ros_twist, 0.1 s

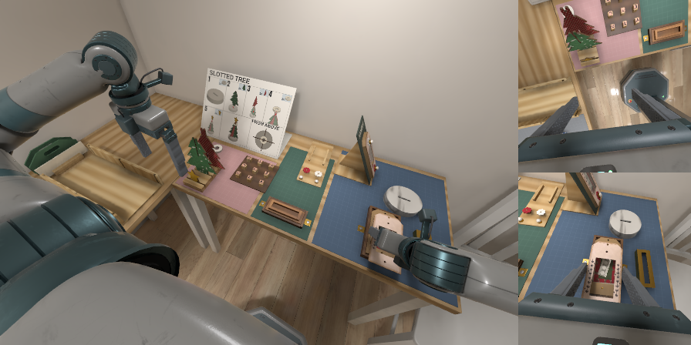R 537 -160 73, 60 5 -80, 8 -100 -1, 83. L 324 460 263, 0 0 -100, 0 -100 0, 128. Base. Camera 120 40 669, 56 33 -76, 51 -86 0

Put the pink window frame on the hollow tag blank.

right_twist: {linear: {x: 0.001, y: 0.009, z: -0.017}, angular: {x: 0.00, y: 0.00, z: 0.00}}
right_gripper: {position: 0.078}
left_twist: {linear: {x: 0.000, y: 0.000, z: 0.000}, angular: {x: 0.00, y: 0.00, z: 0.00}}
left_gripper: {position: 0.128}
cmd_vel: {linear: {x: 0.000, y: 0.000}, angular: {z: 0.00}}
